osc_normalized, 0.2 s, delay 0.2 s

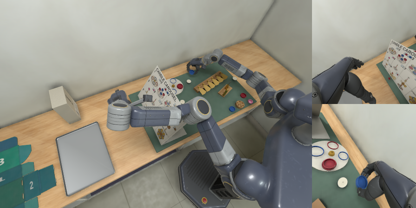R 622 -352 91, -1 0 -100, 99 11 -1, 36, tips 15 22 124, 24 73 125, 6 73 125, -10 42 56, -22 41 51. L 602 289 387, 2 -23 -97, -93 35 -10, 96, tips 15 12 123, 21 -106 124, 4 -106 125, -13 -107 122, -28 -104 102. Base. Camera 297 474 981, 32 -40 -86, -74 -67 4

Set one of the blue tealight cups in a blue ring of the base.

[0.138, 0.237, -0.048, 0.000, 0.000, 0.000, 0.56, 0.000, 0.000, 0.000, 0.000, 0.000, 0.000, 0.000, 0.000, 0.000, 0.000, 0.000, 0.000, 0.000, 0.000, 0.000, 0.000, 0.000, 0.000, 0.000, 0.000, 0.000, -1.00, 0.000, 0.000, 0.000, 0.000, 0.000, 0.000, 0.000, 0.000, 0.000, 0.000, 0.000, 0.000, 0.000, 0.000, 0.000, 0.000, 0.000, 0.000]
